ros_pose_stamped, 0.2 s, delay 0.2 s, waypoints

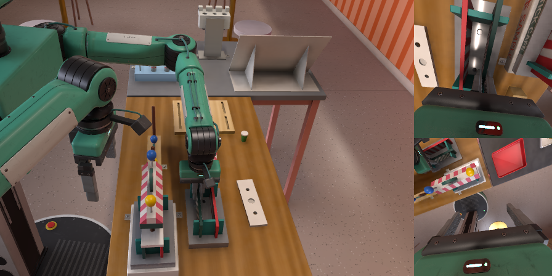R 392 -275 357, 0 0 -100, 0 -100 0, 110. L 575 -46 65, 0 0 -100, -99 -17 0, 6. Base. Camera 604 -783 890, -2 77 -63, 99 8 7
right_pose: {position: {x: 0.3920, y: -0.2749, z: 0.3572}, orientation: {x: -1.000, y: 0.000, z: 0.001, w: 0.001}}
right_gripper: {position: 0.1100}
left_pose: {position: {x: 0.5750, y: -0.0457, z: 0.0651}, orientation: {x: 0.764, y: -0.645, z: -0.001, w: 0.001}}
left_gripper: {position: 0.0064}
base: {forward: 0.0000, left: 0.0000, turn_left: 0.000}

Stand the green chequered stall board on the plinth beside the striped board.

right_pose: {position: {x: 0.3922, y: -0.2743, z: 0.3574}, orientation: {x: -1.000, y: 0.000, z: 0.001, w: 0.000}}
left_pose: {position: {x: 0.5749, y: -0.0454, z: 0.0578}, orientation: {x: 0.763, y: -0.647, z: -0.001, w: 0.002}}
left_gripper: {position: 0.0214}
base: {forward: 0.0002, left: 0.0004, turn_left: 0.000}
